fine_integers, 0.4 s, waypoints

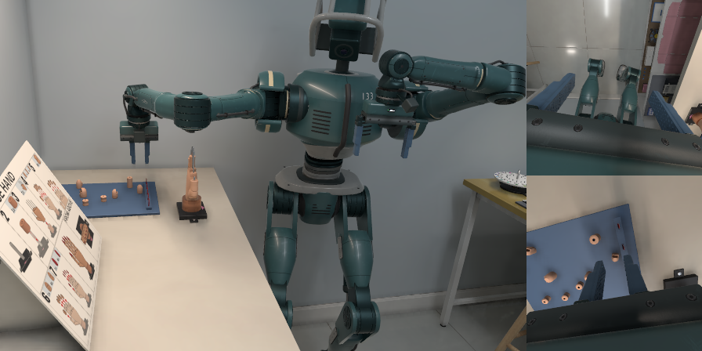R 23 -598 117, -15 -2 -99, -20 98 1, 29. L 350 45 280, 0 0 -100, 0 -100 0, 110. Base. Camera 1390 -327 586, -94 8 -34, 6 100 7
2319,-59761,11669,3025,-29793,65,2876,34964,4475,28022,31399,7,4,11000,0,0,0

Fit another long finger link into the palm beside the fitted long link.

-298,-63767,6715,3030,-30010,203,2876,34962,4466,28030,31411,10,3,11000,-5,-8,3
